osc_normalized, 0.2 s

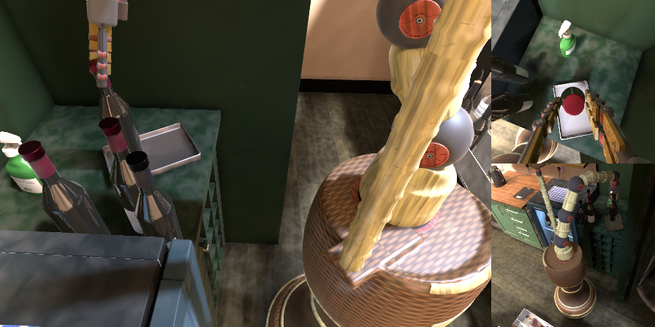R 550 463 1190, 8 30 -95, 99 -17 3, 49. Camera -169 503 1545, 61 -35 -71, -51 -86 -1

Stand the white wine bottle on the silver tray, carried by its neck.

[0.002, -0.004, 0.021, 0.000, 0.000, 0.000, 0.26]
